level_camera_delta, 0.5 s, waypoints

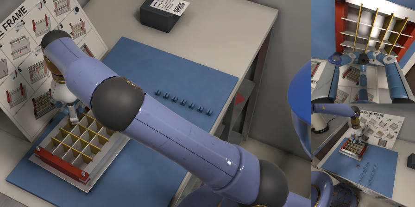R -236 1012 792, 1 100 0, -75 1 -66, 23, tips 0 -19 146, 17 10 146, -18 11 146. Base. Camera 1912, -1 78 63, 100 2 0

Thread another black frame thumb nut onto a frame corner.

R458500459499400500485t500510496i487493494m513493494 B500500500
